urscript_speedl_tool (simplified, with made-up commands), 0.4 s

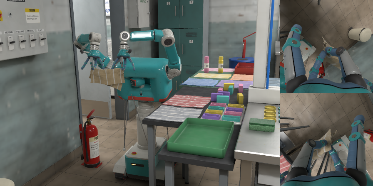R -327 315 2030, -8 95 -29, 24 30 92, 1, tips 0 -6 121, 82 0 119, 0 8 121, -75 0 122. L -121 315 1971, -8 95 -30, -26 -31 -92, 0, tips 0 5 122, 75 0 122, 0 -8 122, -75 0 122. Base. Camera 509, -1 24 97, 100 3 0

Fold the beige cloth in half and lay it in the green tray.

right: speedl(in_tool([-0.007, -0.003, 0.001, 0.00, 0.00, 0.00]), a=5)
right: rq_move(255)
right: set_thumb([0.000, 0.000, 0.000])
right: set_index([0.000, 0.000, 0.000])
right: set_middle([0.000, 0.000, 0.000])
right: set_ring([0.000, 0.000, 0.000])
left: speedl(in_tool([0.005, 0.002, 0.001, 0.00, 0.00, 0.00]), a=5)
left: rq_move(255)
left: set_thumb([0.000, 0.000, 0.000])
left: set_index([0.000, 0.000, 0.000])
left: set_middle([0.000, 0.000, 0.000])
left: set_ring([0.000, 0.000, 0.000])
set_base([0.003, 0.001, -0.004])
